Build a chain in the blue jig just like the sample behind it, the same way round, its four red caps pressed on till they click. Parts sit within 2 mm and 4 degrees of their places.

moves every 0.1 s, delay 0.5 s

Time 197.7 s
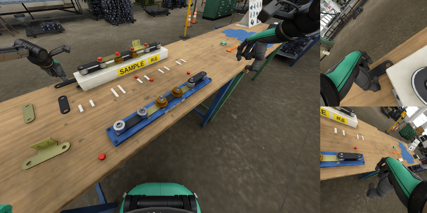C550 R577554345500600500500500600029t516516607i516578608m506543574r490540566l479539559e620543258 L368593375500600499564499423029t516484607i516423608m506457574r490460566l479461559e390525273 E500540

L500500500t500499499i500503500
Lt500497499i500505500
Lt501494499
Li501505500
Li501505500
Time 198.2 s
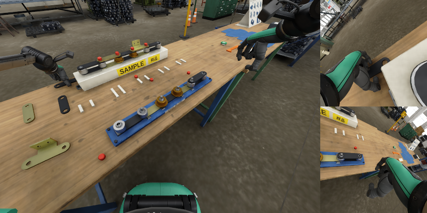C550 R577554345500600500500500600029t516516607i516578608m506543574r490540566l479539559e620543258 L368598375500600499564499423029t516484607i516423608m506457574r490460566l479461559e390528274 E500540

Lt500498500i501505500
Li499500500
Lt499501500i500502499
Lt500499499i501504498m500500498r500499499l500500499
Lt500497499i501506498m500500497r500499498l500500498
hold
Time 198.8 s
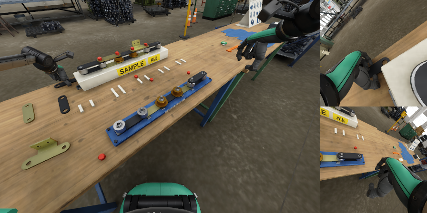C550 R577554345500600500500500600029t516516607i516578608m506543574r490540566l479539559e620543258 L368599375500600499564499423020t517478606i517429608m506457574r490460566l479461559e390528274 E500540

Lm500500498r500500497l500500498
Lt500496499i500506499m500500498l500499498
Li501507498m500500498r500500497
hold
R501495500 Lt500494498i501508497m500500498r500499498l500500498
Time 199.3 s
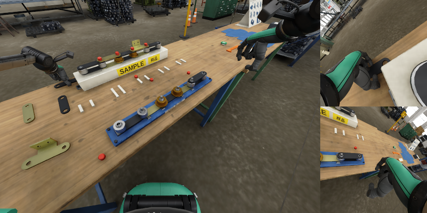C550 R577554345500600500500500600029t516516607i516578608m506543574r490540566l479539559e620543258 L368598375500600499564499423019t517478606i517431607m506456572r490459564l479461558e390528274 E500540

R503488500
R510484500 L500498500t501493497i502509496m500499498r499499498
R521486499 L500493500
R533491498 L500487500t501492497i502511496m500500498l500499499
R542496498 L500482500
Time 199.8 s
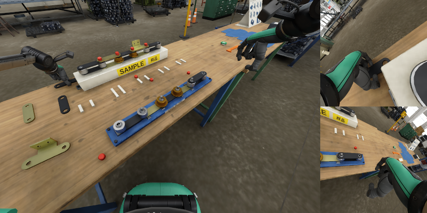C550 R577554345500600500500500600029t516516607i516578608m506543574r490540566l479539559e620543258 L368598375500600499564499423019t517477607i517431608m506456569r490459561l479460556e390528274 E500540

R544501498 L501476499t500489496i502513495m500500498r500499498l501499498
R538506498 L501470499
R527511498 L502464499t500488495i502514494m500499498
R515514499501499499500 L505458499
R506512499 L509454498
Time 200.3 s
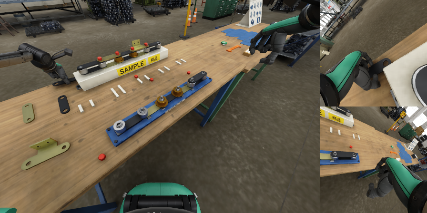C550 R588548345500600500500500600029t516516607i516578608m506543574r490540566l479539559e621541256 L368595375500600499564499423019t518477607i518431608m506456566r490458559l478459554e390527273 E500540

R502506499500500500500 L514454496
R500501500e500500500 L520456495t500487495m500500499r500499499l500499499e500481495
Re500498500 L525459494e501481495
L532463492e501484495
L537469491e501487495
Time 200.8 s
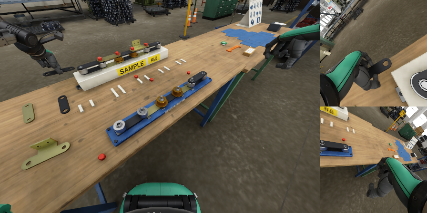C550 R603553345501600500499500600029t516516607i516578608m506543574r490540566l479539559e625539246 L369577375500600499564500423019t518477607i517432609m506455564r490458557l479459552e388522271 E500540

L541476490e502488496
L544481489e503489499
L546487488e503492499
L547491488e504492500
L547495488500500499500e506491503
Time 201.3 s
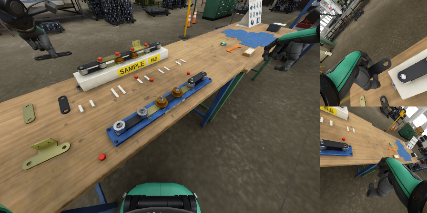C550 R603554345500600500500500600029t516516607i516578608m506543574r490540566l479539559e625538245 L382556371500600500564500423019t518477607i517432609m506455563r490457556l478458551e388514268 E500540

L548498488
L548499488
L548500488
L548499488e514490510
L548499488e515490510
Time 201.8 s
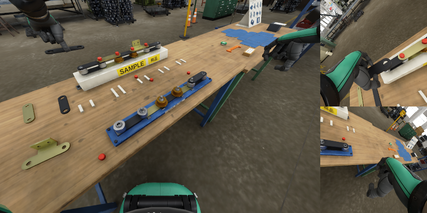C550 R603554345500600500500500600029t516516607i516578608m506543574r490540566l479539559e625538245 L405549365499600500564500423019t518477607i517432609m506455563r490457556l478458551e389508266 E500540

L547499487e517490511
L547500487e519490512
L547499488
L548499488
L548499487
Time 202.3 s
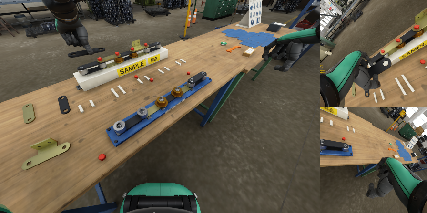C550 R603554345501600500500500600029t516516607i516578608m506543574r490540566l479539559e625538245 L430549359499600500564501423019t518477607i517432609m506455563r490457556l478458551e394505270 E500540

L547499487e527492513
L547499487e529491512
L547499487e531492512
L547500487e533494512
L547503487e534496511
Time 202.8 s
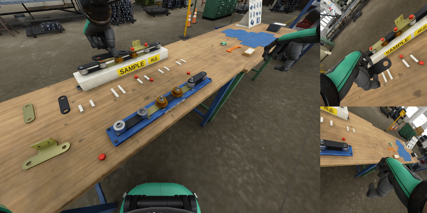C550 R603554345501600500500500600029t516516607i516578608m506543574r490540566l479539559e625538246 L455549353499600500564501423019t518477607i517432609m506455563r490457556l478458551e404500277 E500540

L547507488e536499511
L546510488e536501510
L544515488t499487494e535504509
L541519489
L536526490
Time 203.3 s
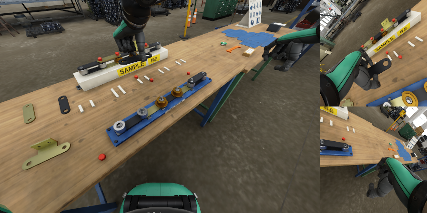C550 R603554345501600500500500600029t516516607i516578608m506543574r490540566l479539559e625538246 L480549346499600500564501423019t518477607i517432609m506455563r490457556l478458551e420496284 E500540

L529532492
L520535494
L512532496e512512505
L505526498
L502520499
